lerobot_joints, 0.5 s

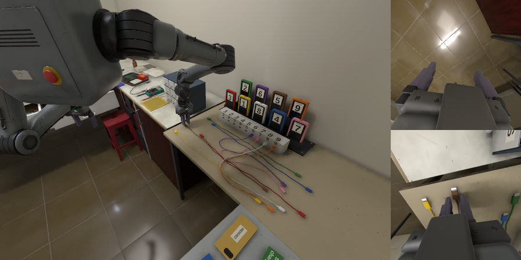R joints 61 44 -99 94 -62 -22 89, 403 -246 31, -1 0 -100, 74 -67 0, 22. L joints -31 -2 8 129 14 -99 -22, 247 305 85, 0 0 -100, 0 -100 0, 94. Torso joints 486. Base. Camera -455 -503 672, 76 18 -62, 19 -98 -5
{"right_j1.pos": 61.3, "right_j2.pos": 44.3, "right_j3.pos": -98.9, "right_j4.pos": 94.5, "right_j5.pos": -62.0, "right_j6.pos": -22.0, "right_j7.pos": 88.7, "right_grip.pos": 23, "left_j1.pos": -30.8, "left_j2.pos": -2.1, "left_j3.pos": 7.7, "left_j4.pos": 129.0, "left_j5.pos": 14.4, "left_j6.pos": -98.5, "left_j7.pos": -21.9, "left_grip.pos": 100, "t1.pos": 486.3, "forward.pos": 0.0, "left.pos": 0.0, "turn_left.pos": 0.0}

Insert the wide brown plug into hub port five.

{"right_j1.pos": 59.7, "right_j2.pos": 43.0, "right_j3.pos": -99.4, "right_j4.pos": 91.6, "right_j5.pos": -59.7, "right_j6.pos": -22.3, "right_j7.pos": 86.8, "right_grip.pos": 0, "left_j1.pos": -30.8, "left_j2.pos": -2.1, "left_j3.pos": 7.7, "left_j4.pos": 129.0, "left_j5.pos": 14.4, "left_j6.pos": -98.5, "left_j7.pos": -22.0, "left_grip.pos": 100, "t1.pos": 486.3, "forward.pos": 0.2, "left.pos": -0.2, "turn_left.pos": 0.0}
